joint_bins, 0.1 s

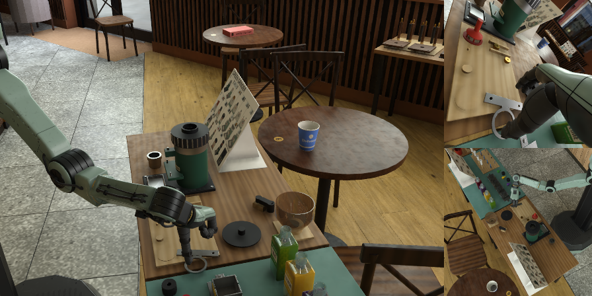R joints 48 46 54 40 -100 -95, 604 -394 857, 10 -4 -99, 62 79 3, 93, tips 19 -2 149, 31 111 150, 8 110 150, -14 48 80. Torso joints 597. Base. Camera 446 -1311 1680, 21 85 -49, 97 -25 -1

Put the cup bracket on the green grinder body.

129 122 139 125 134 150 180 128 131 128 128 131 128 128 125 128 128 128 128 128 128 128 128
